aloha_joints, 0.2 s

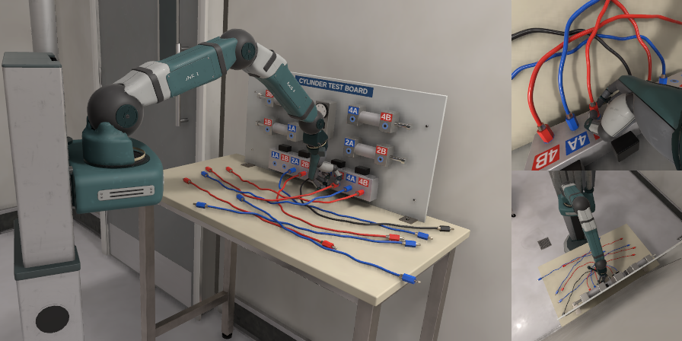R joints -14 62 70 24 -125, 757 141 898, 75 -32 -58, -32 59 -74, 3, tips 21 34 107, 19 59 107, 7 45 62. Torso joints 705. Base. Camera -114 -1030 1396, 42 85 -31, 90 -43 5
[-0.250, 1.079, 1.218, 0.414, -2.181, 0.03, 0.021, 0.034, 0.107, 0.019, 0.059, 0.107, 0.007, 0.045, 0.062, 0.705, 0.000, 0.000, 0.000]

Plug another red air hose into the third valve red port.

[-0.250, 1.075, 1.229, 0.408, -2.182, 0.07, 0.021, 0.030, 0.107, 0.018, 0.062, 0.107, 0.007, 0.045, 0.062, 0.704, 0.000, 0.000, 0.000]
